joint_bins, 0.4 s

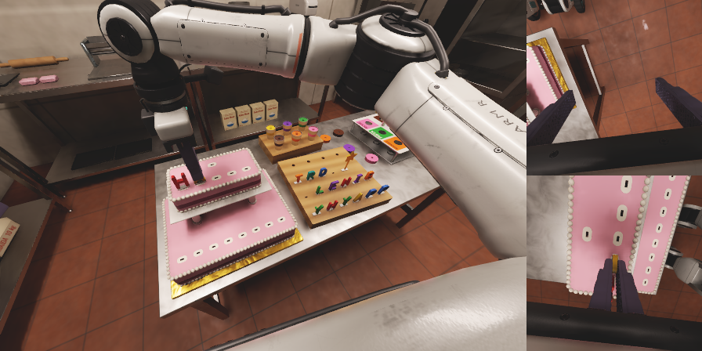R joints 103 0 -89 73 102 -95 -25, 460 56 254, 0 0 -100, -99 -14 0, 7. L joints 119 74 -94 102 103 -112 30, 392 411 320, 0 1 -100, 0 100 1, 128. Torso joints 390. Base. Head -15 48. Camera 146 -20 558, 65 -17 -74, -26 -97 0

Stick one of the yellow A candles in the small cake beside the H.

128 128 128 128 128 128 128 60 128 128 128 128 128 128 128 255 128 128 128 128 128 128
